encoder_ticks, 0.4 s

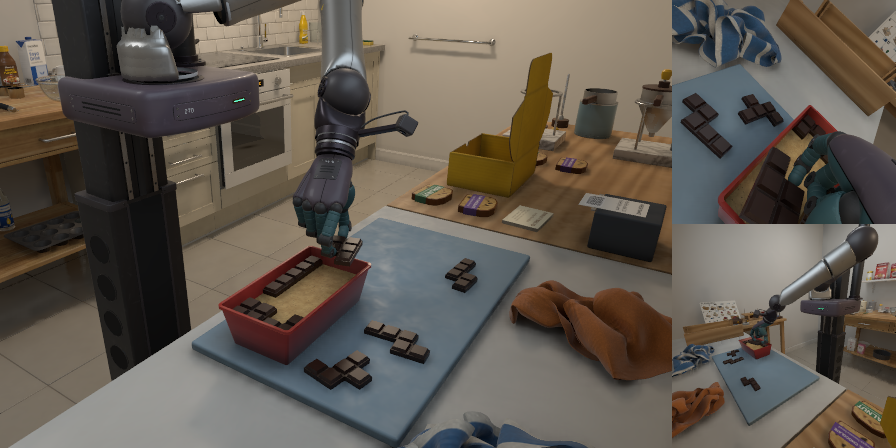R joints -58 76 -61 116 66 23 38, 474 -53 95, 5 1 -100, 29 -96 1, 26, tips 16 19 107, 16 75 108, 6 45 63, -10 43 56, -22 42 51. Torso joints 845. Base. Camera 869 -644 450, -51 76 -40, 83 56 1
1387,2913,1352,3368,2801,2313,2484,26,16,19,107,16,75,108,6,45,63,-10,43,56,-22,42,51,845,0,0,2048

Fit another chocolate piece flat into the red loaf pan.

1441,3016,1304,3291,2761,2437,2661,11,17,25,105,17,69,106,6,45,63,-10,44,56,-21,41,51,846,0,0,2048
